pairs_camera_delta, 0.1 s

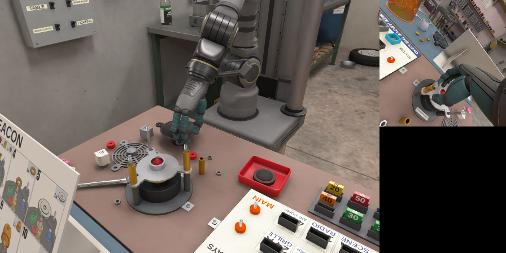R 1 16 582, 0 85 53, -64 41 -65, 27, tips 12 20 104, 20 59 105, 6 59 105. Base. Camera 470, -2 -85 -52

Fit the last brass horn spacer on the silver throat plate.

position x=+22 y=+0 z=+46 rotation rx=-0.4 ry=+0.4 rz=-0.6 thumb thumb_x=+0 thumb_y=+0 thumb_z=+0 index index_x=+0 index_y=+0 index_z=+0 middle middle_x=+0 middle_y=+0 middle_z=+0 | base forward=+0 left=+0 turn_left=+0.0
